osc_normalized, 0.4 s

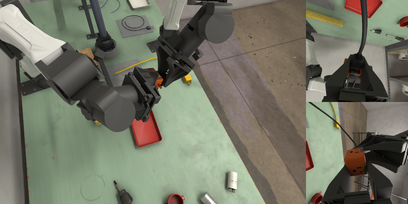R 395 21 292, -3 91 -42, -15 41 90, 39. L 398 62 269, 16 -75 -64, 99 12 11, 29. Camera 615 -123 696, -35 26 -90, 45 89 9

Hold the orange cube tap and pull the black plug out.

[0.000, -0.001, 0.002, 0.000, 0.000, 0.000, 0.08, 0.000, 0.000, 0.000, 0.000, 0.000, 0.000, 0.35]
